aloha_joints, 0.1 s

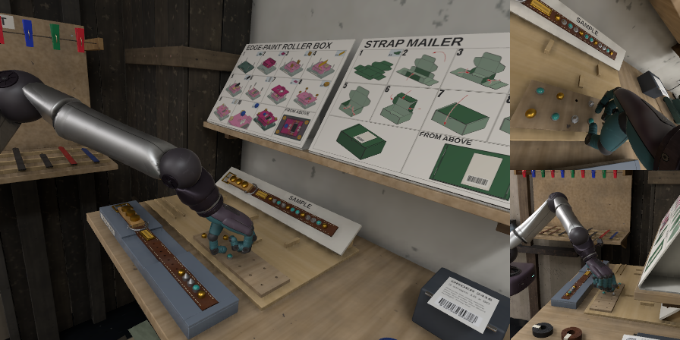R joints -29 49 -75 97 -105 -44 134, 586 -188 28, 0 0 -100, 90 -43 0, 11, tips 18 29 106, 17 66 108, 6 43 74, -10 40 66, -22 39 60. Torso joints 566. Base. Camera 207 -605 402, 69 66 -30, 71 -70 8
[-0.503, 0.849, -1.306, 1.695, -1.825, -0.773, 2.347, 0.11, 0.018, 0.029, 0.106, 0.017, 0.066, 0.108, 0.006, 0.043, 0.074, -0.010, 0.040, 0.066, -0.022, 0.039, 0.060, 0.566, 0.000, 0.000, 0.000]

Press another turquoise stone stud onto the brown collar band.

[-0.504, 0.848, -1.303, 1.699, -1.820, -0.768, 2.343, 0.11, 0.018, 0.029, 0.106, 0.017, 0.066, 0.108, 0.006, 0.044, 0.074, -0.010, 0.040, 0.066, -0.021, 0.039, 0.060, 0.566, 0.000, 0.000, 0.000]
